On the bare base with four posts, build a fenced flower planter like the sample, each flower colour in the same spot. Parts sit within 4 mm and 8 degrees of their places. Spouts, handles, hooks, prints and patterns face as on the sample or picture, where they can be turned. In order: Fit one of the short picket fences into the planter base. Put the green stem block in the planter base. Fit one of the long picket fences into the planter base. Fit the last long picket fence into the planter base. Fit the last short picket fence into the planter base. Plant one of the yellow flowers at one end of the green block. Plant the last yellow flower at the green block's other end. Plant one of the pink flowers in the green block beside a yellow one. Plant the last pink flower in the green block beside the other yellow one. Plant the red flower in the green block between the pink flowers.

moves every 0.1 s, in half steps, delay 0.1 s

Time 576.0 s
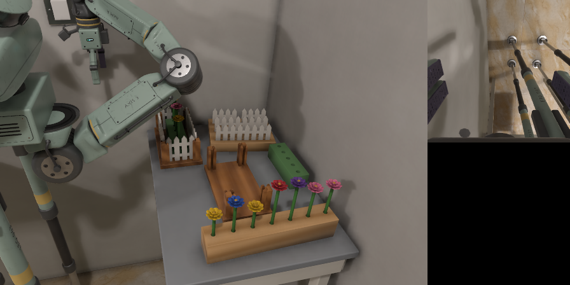C533 R416595486500600500523500403120e484573441

hold
R500494500
R500480500e500482500
R500464500e500464500
R498458499e502454501
R500466500e502462501
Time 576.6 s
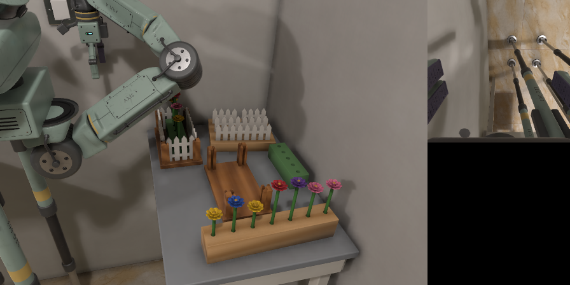C533 R416588486500600500523500403120e484566441

R500478500e500476500
hold
R500500500
hold
hold
R504500500500500500460
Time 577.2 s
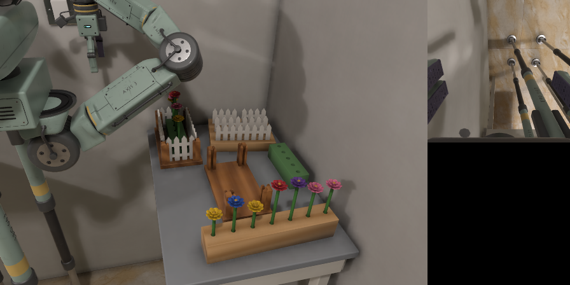C533 R416586486500600500523500403120e484564441

R525504508500502500460
R553508516500502500460
R580512526500504500460e524514454
R599514530500506500460e522508441
R607514532500506500460e517498433
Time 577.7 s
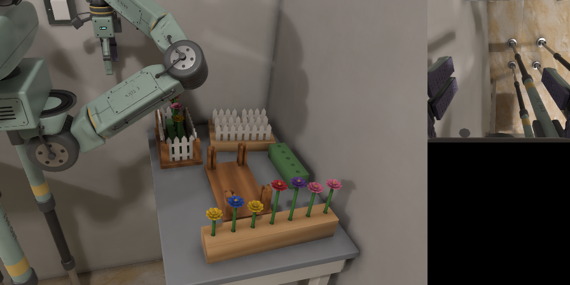C533 R433588492500600500519500402088e489567434

R608516533501504498460e516510451
R608518533501504498460e511504455
R608518533501506498460e507502462
R608516533501506498460e506504475
R608516533501506498460
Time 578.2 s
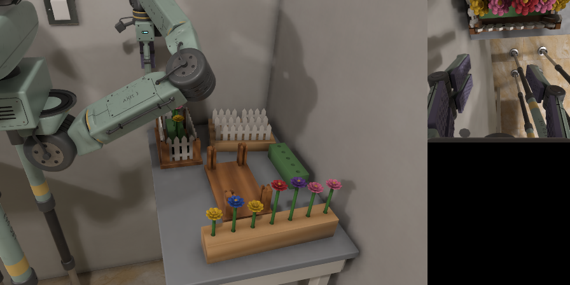C533 R461593500499600500515500401054e491568424

R608518533501506498461
R607518532501506498500e499496495
R606520534501504498500e495490497
R606522534501504498500
R606530534501504498500
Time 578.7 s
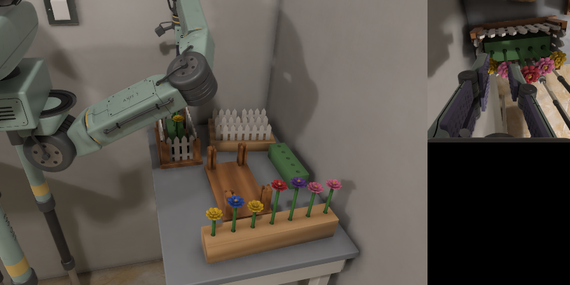C533 R486597507499600499511500401020e492570424

R601534534501506498500
R593538531
R586542529502504497500
R570548524502504497500
R559552519
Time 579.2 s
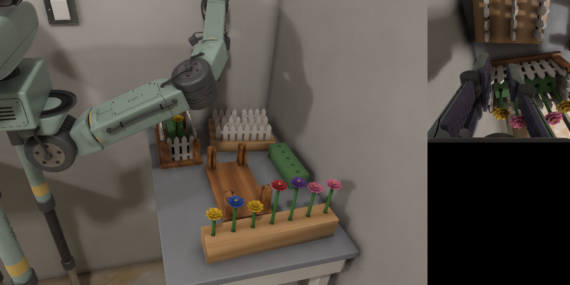C533 R509608514499600500507500400020e494577431

R538552514501502498500
R527556509
R513554506
R505550503
R499532502
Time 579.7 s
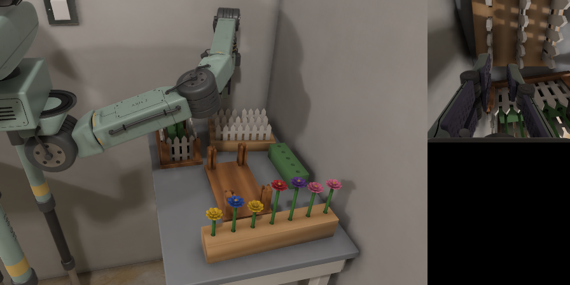C533 R515621516500600500506500400020e496583431

R500514500
hold
hold
R504512509
R507526519
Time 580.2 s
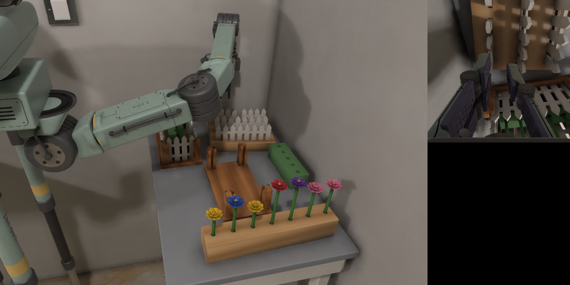C533 R516624517500600500506500400020e496584431

R508536521
R506538518
R502542508
R501546503
R500546500
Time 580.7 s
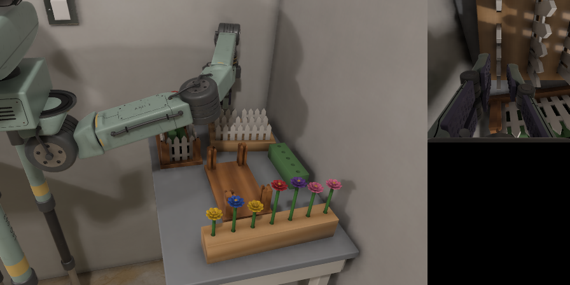C533 R516634520500600500506500400020e497590434

R500538500
R500530500
R500522500
R500514500
hold
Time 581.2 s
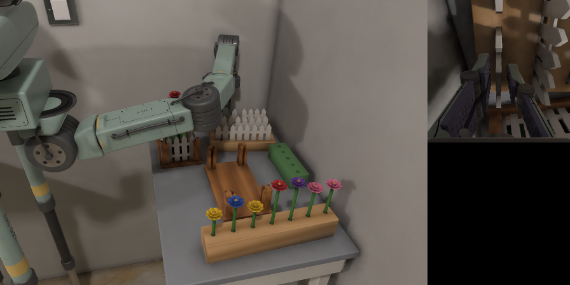C533 R517641520500600500506500400020e497593433

hold
hold
R500498500500500500480
hold
R500500500
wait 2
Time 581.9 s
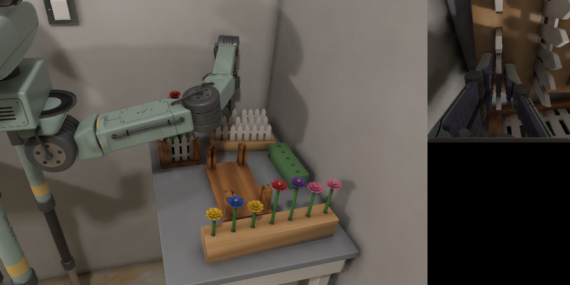C533 R517641520500600500506500400006e497593433

hold
hold
hold
hold
hold
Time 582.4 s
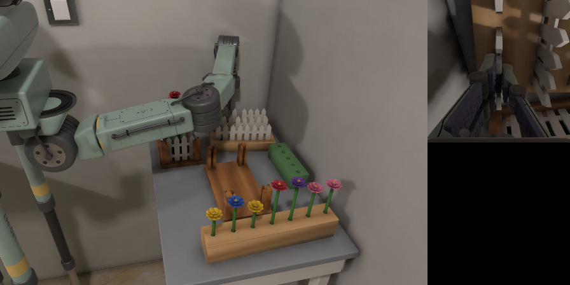C533 R517641520500600500506500400005e497593433

R500486500
R500460500
R500432500
R499416497
R499420490
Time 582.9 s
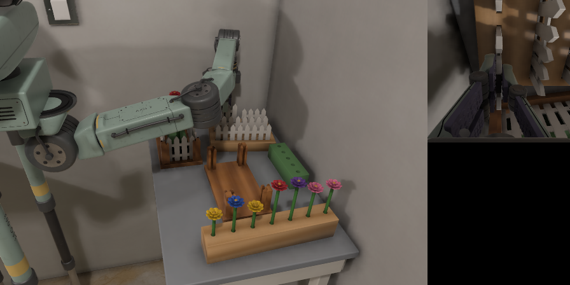C533 R517632520500600500506500400005e496587434

R501428479500498500500
R502446462500496500500
R500456446500496500500
R500468427500494500500
R500476411499492502500e504480413
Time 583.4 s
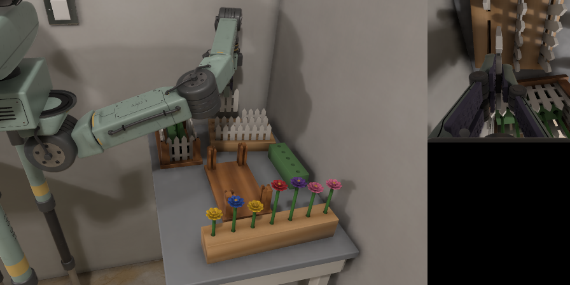C533 R517616511501600501508501400005e496581425

R501484395499492502500e499474398
R501492391499492502500e495482394
R500498385499490502500
R500502385499490502500
R500506388499490502500
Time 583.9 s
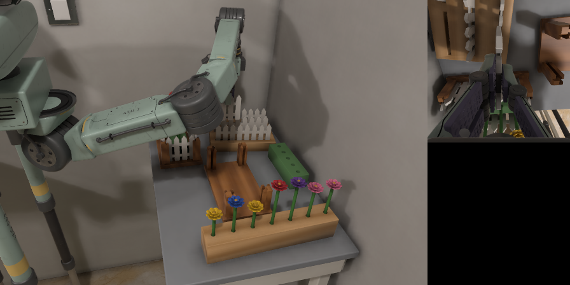C533 R517614482500600501517501401005e495578397

R500506388497490501500e473500399
R500508404497492501500e464484413
R500512423499494502500e468488429
R501512452499496502500e482502456
R501508479
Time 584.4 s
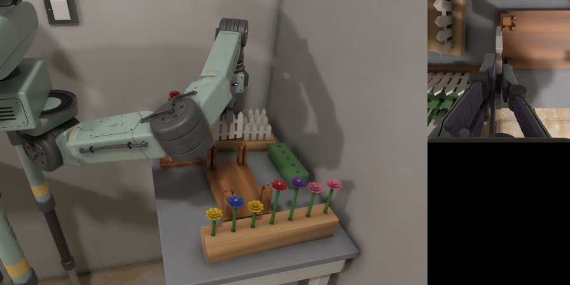C533 R517616460500600501523500403005e488578377

R500502496
hold
hold
R500508500
R501514503
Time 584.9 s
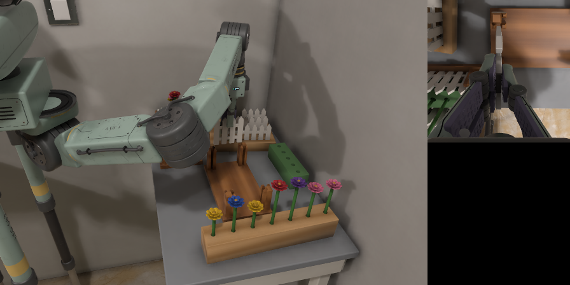C533 R517616459500600500523500403005e488578377

R502522501
R500526500
R500540500
R500552500
R500568500
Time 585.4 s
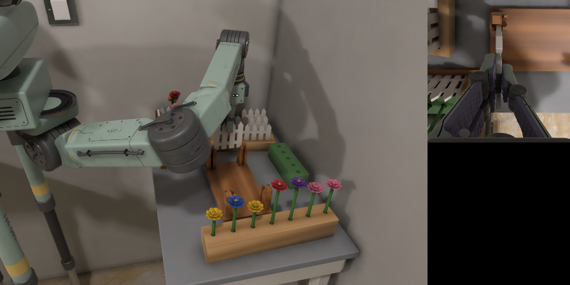C533 R517624460500600500523500403005e489582376

R500572500
R500560500
R500538500
R500518500
hold
